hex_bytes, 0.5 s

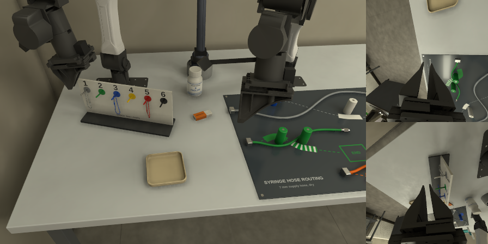R -307 411 601, 18 98 -5, 17 2 99, 12. L 130 382 437, -2 94 -33, 24 32 92, 16. Camera 566, 0 67 74, 100 -1 0

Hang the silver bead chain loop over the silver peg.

83E5727E980C8017FFD81800800800800800800C99
